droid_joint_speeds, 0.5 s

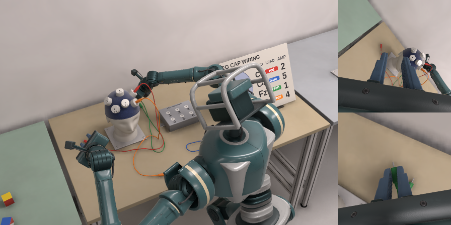R joints 98 16 -116 52 -88 40 22, 739 -122 833, 62 15 -77, 33 -94 8, 11. L joints 138 101 -86 124 -77 72 50, 375 375 1132, 85 -31 -42, -1 -82 58, 27. Torso joints 249. Base. Camera -547 860 2116, 55 -52 -66, -71 -70 -3

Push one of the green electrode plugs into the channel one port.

[0.03, 0.05, 0.30, -0.15, 0.37, 0.41, -1.14, 1.00, 0.00, 0.00, 0.00, 0.00, 0.00, 0.00, 0.00, 0.75, 0.000, 0.000, 0.000, 0.000]
